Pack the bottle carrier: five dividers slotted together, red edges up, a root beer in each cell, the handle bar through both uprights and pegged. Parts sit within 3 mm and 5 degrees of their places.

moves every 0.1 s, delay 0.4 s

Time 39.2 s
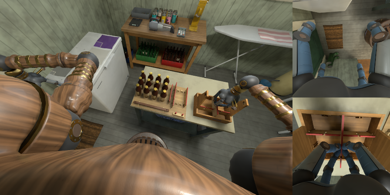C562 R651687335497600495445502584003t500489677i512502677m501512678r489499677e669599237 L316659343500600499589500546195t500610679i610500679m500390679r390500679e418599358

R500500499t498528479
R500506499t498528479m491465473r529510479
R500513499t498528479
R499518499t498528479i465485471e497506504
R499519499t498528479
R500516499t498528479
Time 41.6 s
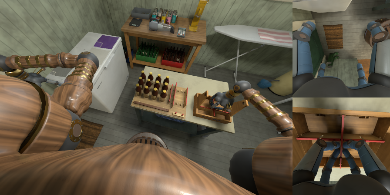C562 R651699335497600495446502584022t500479677i521501677m501520678r480499677e667604237 L316659343500600499589500546195t500610679i610500679m500390679r390500679e418599358

R500499499i503498502
R500497499
R500487499i503498502
R499475500
R497462502i500501500
R494453503i499501499e509477505
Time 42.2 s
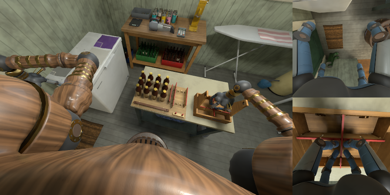C562 R651699335497600495446502584028t500476679i523501679m500524679r476500679e667604237 L316659343500600499589500546195t500610679i610500679m500390679r390500679e418599358

R490450504500500500500e509474508
R487449506
R486449507500501500500
R484451507
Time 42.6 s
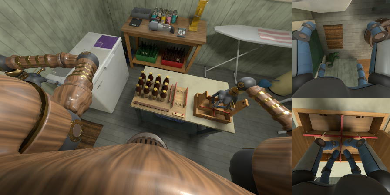C562 R650686336497600496446502584028t500476679i525499680m500524679r476500679e670597237 L316659343500600499589500546195t500610679i610500679m500390679r390500679e418599358

R480453509e504479519
R476456511500500500500e503478524
R467468516501500500500e500486530
R459481520501501500500e497493536
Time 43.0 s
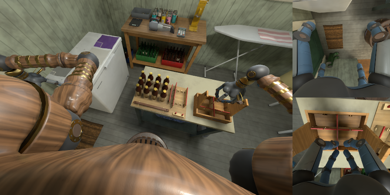C562 R645663339498600497447502584028t500476679i524500679m500524679r476500679e673587241 L316659343500600499589500546195t500610679i610500679m500390679r390500679e418599358

R453492522
R453500523
R454507522
R455512521501501500500e486510541
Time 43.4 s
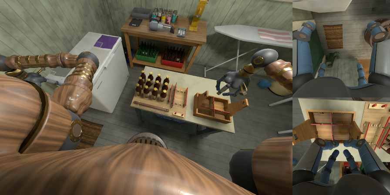C562 R632647345499600498447501585028t500476679i524500679m500524679r476500679e673580252 L316659344500600499589500546195t500610679i610500679m500390679r390500679e418599358

R457518520e484510540
R460523519
R462529518501500500500
R464532517
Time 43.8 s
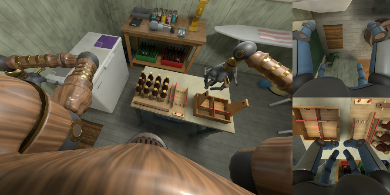C562 R612648355499600497447502585028t500476679i524500679m500524679r476500679e668583271 L316659343500600499589500546195t500610679i610500679m500390679r390500679e418599358

R464532516502500500500e478519529
R465533516e477518528
R466534516502501500500e476520526
R469536515e475521524
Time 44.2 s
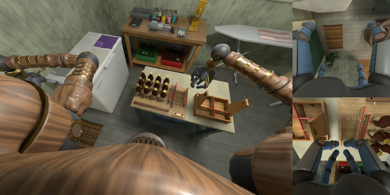C562 R596658363500600498448502586028t500476679i524500679m500524679r476500679e661589283 L316659343500600499589500546195t500610679i610500679m500390679r390500679e418599358

R476540512e477522518
R483542508e481522511
R492534503
R498522500
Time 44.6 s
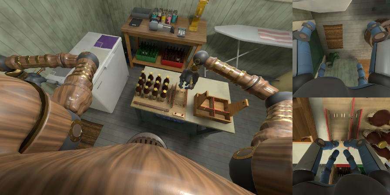C562 R578675371500600499449501586028t500476679i524500679m500524679r476500679e648599297 L316659343500600499589500546195t500610679i610500679m500390679r390500679e418599357

R501510499
R501503498
hold
hold
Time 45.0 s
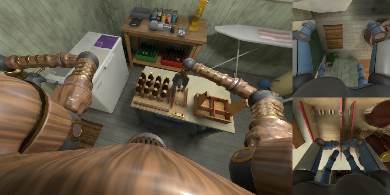C562 R571691374500600499449501586028t500476679i524500679m500524679r476500679e643607300 L317659343500600499589500546195t500610679i610500679m500390679r390500679e419599357

hold
hold
hold
R502499499
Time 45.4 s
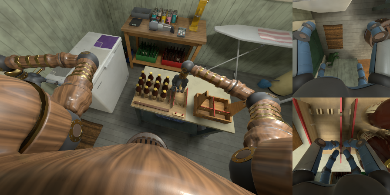C562 R571693375500600500449500586028t500476679i524500679m500524679r476500679e643607300 L316659343500600499589500546195t500610679i610500679m500390679r390500679e418599358

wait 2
R501500498
hold
R501505499t500504500i495500500m500495500r505500500
R501515499
R501516499t500505500i494500500m500495500r505500500
R502507499t500505500i494500500m500495500r505500500
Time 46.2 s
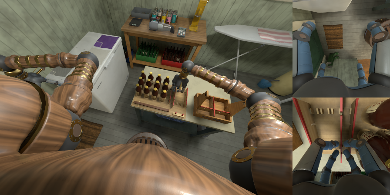C562 R572693374500600500449500586028t500476679i524500679m500524679r476500679e643607299 L316659343500600499589500546195t500610679i610500679m500390679r390500679e418599357

Rt500505500i494500500m500495500r505500500
Rt500505500i494500499m500494500r506500500
Rt500505500i498500499m500494499r506500499
R500500499t500502498i494500497m500495497r505500497
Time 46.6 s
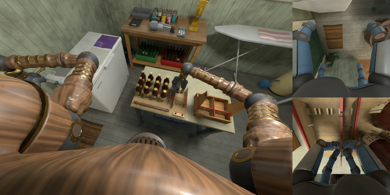C562 R572698375500600500449500586018t500481679i519500679m500519679r481500679e642610299 L316659343500600499589500546195t500610679i610500679m500390679r390500679e418599357

Rt500507495i486499492m499488492r511500492
Rt500512492i479499488m498482488r517501489
R501493499t500513492i479498487m498481488r518502489
R501481499i481498488
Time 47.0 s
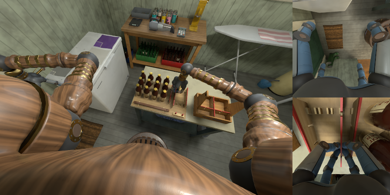C562 R572698375500600500449500586010t500486680i516501680m501515680r485500680e642610299 L316659343500600499589500546195t500610679i610500679m500390679r390500679e418599358

R501467499r516504491e505484505
R502455498i481497488e507477507
R506450496500499500500i481496488e510474504
R514449494500496500500
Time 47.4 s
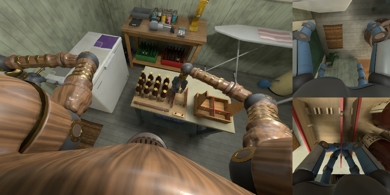C562 R572698374500600500449500586006t500487678i512501678m501512678r488498677e642610298 L316659343500600499589500546195t500610679i610500679m500390679r390500679e418599357

R523453491499492500500
R530458487499490500500
R534460486499488500500i481495488r515505490e522474481
R536461485499488500500e521472480
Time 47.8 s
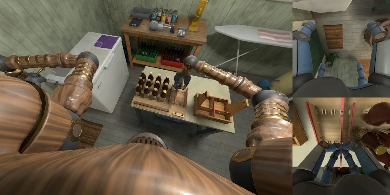C562 R574677374500600501448499585006t500487677i512501678m501512678r488498677e648598298 L316659343500600499589500546195t500610679i610500679m500390679r390500679e419599357

R536462485499488500500e520474478
R536462485499488500500i481494488r515506491e518476477
R536462486499488500500e516477477
R536462486499488500500e514476478
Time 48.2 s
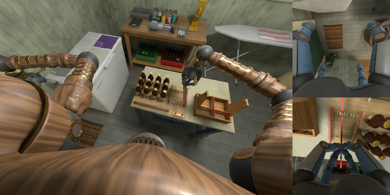C562 R587658369500600501435500576006t500487677i512501678m501512678r488498677e658586289 L316659343500600499589500546195t500610679i610500679m500390679r390500679e418599357

R537465484499487500500e513478476
R540469483500487500500i481493488m497482489r515507491e513482471
R544480482500487500500e512487468
R547494481499488500500e510496467
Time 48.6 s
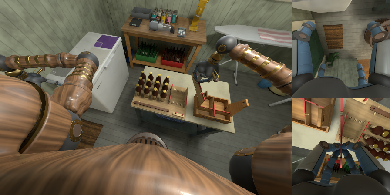C562 R602642363500600500422500562006t500487677i512501678m501512678r488498677e666576278 L316659343500600499589500546195t500610679i610500679m500390679r390500679e418599358

R546509481499488499500e507503470
R543522483498488498500e505506475
R537532485498488497500t501512493i481492488r514508491e502512482
R532539487499487497500e501514483
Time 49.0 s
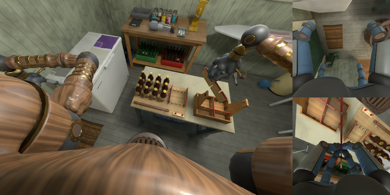C562 R621631356500600501411500545006t500487677i512501678m501512678r488499677e672570262 L316659343500600499589500546195t500610679i610500679m500390679r390500679e418599358

R524542490499485498500
R516542493499483498500
R509541496499482499500
R503540497499482499500t501512493i481491488r514509492
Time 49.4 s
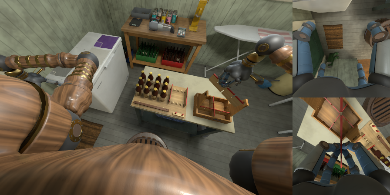C562 R637640350502600498405502530006t500487677i512501678m501512678r488499677e674573254 L316659343500600499589500546195t500610679i610500679m500390679r390500679e418599358

R500538498500482499500e497513504
R499537499500482500500e497512505
R499531499500485500500e497511505
R499521499500490500500t501513492r514510491
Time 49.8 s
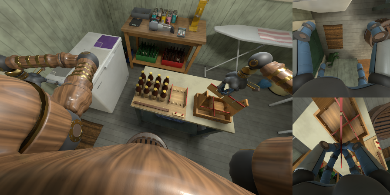C562 R646661347503600497400503501006t500487677i512501678m501512678r488499677e673583249 L316659343500600499589500546195t500610679i610500679m500390679r390500679e418599358

R500511499500494500500
R500504499
hold
hold
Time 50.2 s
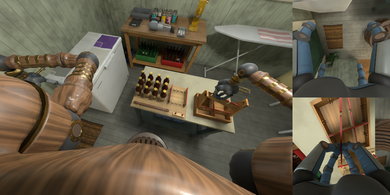C562 R646676347504600497403503476006t500487678i512501678m501512678r488499677e672587250 L316659343500600499589500546195t500610679i610500679m500390679r390500679e418599358

Rt501513492i481490487m495482488
Rt501513492
R499499499t501512493r514510492
R498499499t501513493i481489488m495482489
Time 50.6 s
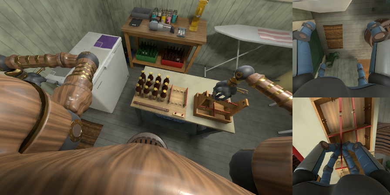C562 R646678347504600497404503473006t500487677i513501678m501512678r488499677e672588250 L316659343500600499589500546195t500610679i610500679m500390679r390500679e418599358

Rt501513493
Rt501513492r514511491
Rt501513492
Rt501513492i480489487
R500499499500498500500t502520487i471490479m495472480r524510484
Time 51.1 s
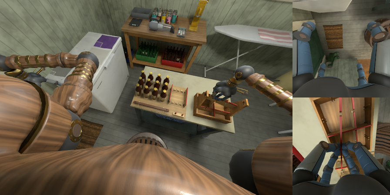C562 R646678347504600497404503473006t500487678i513500678m501512678r488499677e671588250 L316659343500600499589500546195t500610679i610500679m500390679r390500679e418599358

R499500498500495500500t502525481i463490470m495464472r532509476
R498501496500491500500t502526481i462490469m495464471r532510475
R497502495500488500500t502525481
R497504495500487500500t502525482r531510476
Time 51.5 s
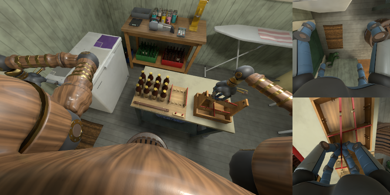C562 R646678347504600497404503472005t500487678i513501678m501512678r488499677e672588250 L316659343500600499589500546195t500610679i610500679m500390679r390500679e418599358

R497507496500489500500t502524482
R498509497500493501500t502524482m494465472r531511476
R498510499t502524482
R498509499t502524482
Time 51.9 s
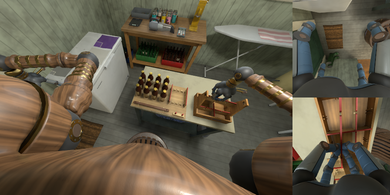C562 R645680346504600498410503456003t500488677i512501678m502511677r489499677e672587249 L316659343500600499589500546195t500610679i610500679m500390679r390500679e418599358

R498506499t502524482i462489469m493465472
Rt502524482
R498500500t502524482
Rt502524482r530512477
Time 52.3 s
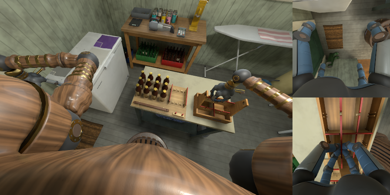C562 R644684345504600498413502451003t500488677i512501678m502511677r489499677e671589249 L316659343500600499589500546195t500610679i610500679m500390679r390500679e418599358

Rt502524482
Rt502524482
R498500499t503524482m492465472
R499501500t503524482
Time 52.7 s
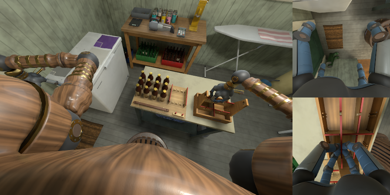C562 R644685345504600498413502451003t500488677i512501678m502511677r489499677e671590249 L316659343500600499589500546195t500610679i610500679m500390679r390500679e418599358

R499503500t503524482
R498505500t503524482i462488469
R498505499t503524482
R498503499t503524482r530513477
R499501500t503524482i462488468
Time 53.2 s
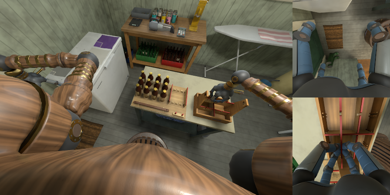C562 R645686345504600498413502451003t500488677i512501678m502511677r489499677e671590249 L316659343500600499589500546195t500610679i610500679m500390679r390500679e418599358

Rt503524482
Rt503524482m491465472
Rt503524482
Rt503524482
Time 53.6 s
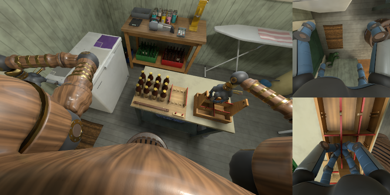C562 R644687345504600498413502451003t500488677i512501678m502511677r489499677e671591250 L316659343500600499589500546195t500610679i610500679m500390679r390500679e418599358

R498503500t503524482
R499510500t503524482
R499516500t503524482r530514477
R499519500t504524482i462487468e496509507
R499518500t504524482e497506506
R499515500t504524482m490465472e497507504
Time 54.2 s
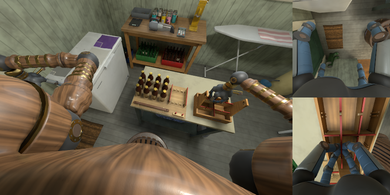C562 R645689345504600498413502451003t500488677i512501678m502511677r489499677e670592250 L316659343500600499589500546195t500610679i610500679m500390679r390500679e418599358

R498510499t504524482
R499504499t504524482i461487468
R499500500t504524482
Rt504524482r529515477
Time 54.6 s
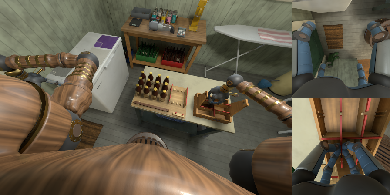C562 R645697346504600498413502451003t500488677i512501678m502511677r489499677e669596251 L316659343500600499589500546195t500610679i610500679m500390679r390500679e418599358

Rt504524482
Rt502513492i478495486m496481488r517505490
Rt500499500i499500500m500499500r501500500
Ri501500500m500501500r499500500
Rt500499499i501500499m499501499r498501499
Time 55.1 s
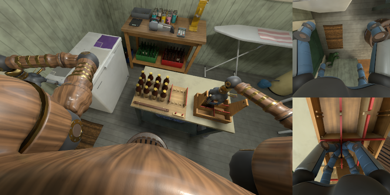C562 R645699346504600498413502451004t500488677i512501678m502511677r489499677e669596251 L316659343500600499589500546195t500610679i610500679m500390679r390500679e418599358

Rt500499499i501499499m499501499r498501499
Rt500498499i501499499m499502499r498501499
Rt500492501i508499500m498508500r491501501
Rt500490502i510499500m497511501r489502502
Rt500493502i508499501m498508502r491501502
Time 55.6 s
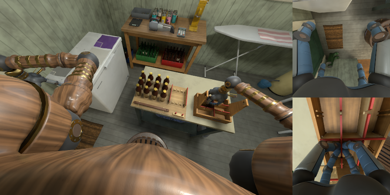C562 R644699346504600498413502451010t500485677i516501678m503514677r487498677e669596251 L316659343500600499589500546195t500610679i610500679m500390679r390500679e418599358

Rt500498501i503500501r496500502
R500499499m500500501
hold
R500499499
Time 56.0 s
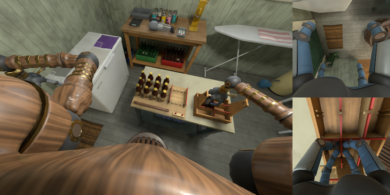C562 R644699346504600498413502451028t500476678i523500678m500523678r477500678e669596251 L316659343500600499589500546195t500610679i610500679m500390679r390500679e418599358

hold
R500492499
R499481499
R498468499500503500500
R497457500500507500500
R498451500500511500500
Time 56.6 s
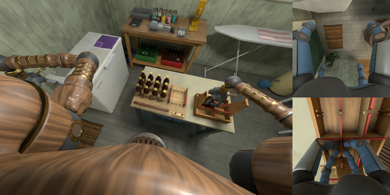C562 R644698346504600498413502451028t500476679i524500679m500524679r476500679e669596251 L316659343500600499589500546195t500610679i610500679m500390679r390500679e418599358

R497451500501515500500e505479502
R496452500501517499500
R496453500500518500500
R495456501500518500500
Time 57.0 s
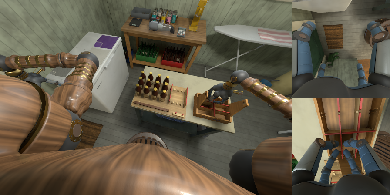C562 R643680346504600498408503460028t500476679i524500679m500523679r476500679e671589249 L316659343500600499589500546195t500610679i610500679m500390679r390500679e418599358

R493458502500518500500
R487464503500518500500e501485512
R481472504500518500500
R474481507500518499500
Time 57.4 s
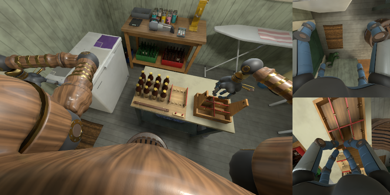C562 R642660346505600499401504486028t500476679i524500679m500523679r476500679e673580249 L316659343500600499589500546195t500610679i610500679m500390679r390500679e418599358

R466490509501518500500
R461497511501518500500
R459501512501518500500e491505534
R459506512501518500500
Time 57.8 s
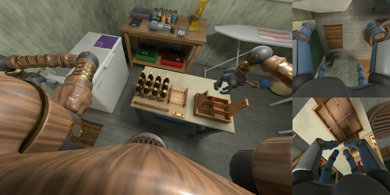C562 R634647349505600498401505514028t500476679i524500679m500523679r476500679e673576255 L316659344500600499589500546195t500610679i610500679m500390679r390500679e418599358

R462512510501518500500
R467519508501518500500
R473525506501518499500
R478532505501518500500
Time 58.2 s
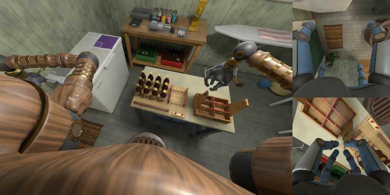C562 R616647354505600499409505541028t500476679i524500679m500523679r476500679e670579267 L316659343500600499589500546195t500610679i610500679m500390679r390500679e418599358

R482538505502517500500e487526513
R485542504502517500500e487527510
R486545503502517500500
R488547502501515500500
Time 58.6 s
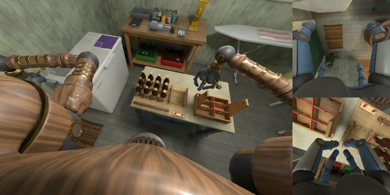C562 R603659357506600498424506565028t500476679i524500679m500523679r476500679e664589277 L316659343500600499589500546195t500610679i610500679m500390679r390500679e418599358

R492548501501511499500
R495542500502507499500e489522501
R499530499501503500500
R501516499
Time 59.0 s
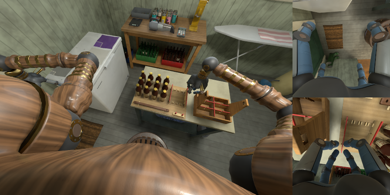C562 R597679359506600498444505582028t500476679i524500679m500523679r476500679e658602279 L316659343500600499589500546195t500610679i610500679m500390679r390500679e418599358

R501506499501500500500
hold
hold
R502509499t500502500i497500500m500497500r503500500
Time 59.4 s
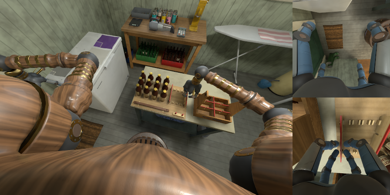C562 R595693360506600498449505586028t500476679i524500679m500523679r476500679e655609279 L316659343500600499589500546195t500610679i610500679m500390679r390500679e418599358

R503518499t500505500i495500500m500495500r506500500
R502513498i495500500m500495500
Rt500505500i495500500m500494500r506500500
R500499499t500505500i495500500m500494500r506500500
